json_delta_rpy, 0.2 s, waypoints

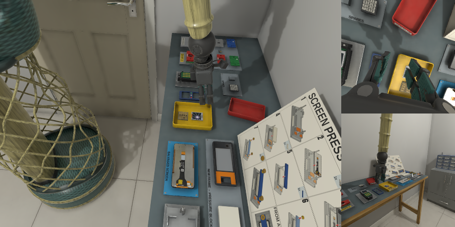R 694 -432 73, 18 -11 -98, -48 -87 1, 50. Base. Camera 304 -920 680, 28 58 -77, 91 -41 3

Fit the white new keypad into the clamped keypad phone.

{"arm": {"position": {"x": 51.2, "y": 10.1, "z": -0.5}, "rotation": {"roll": -0.1, "pitch": -0.2, "yaw": -0.3}, "grip": 0.44}, "base": {"forward": 0.7, "left": 0.0, "turn_left": 0.0}}
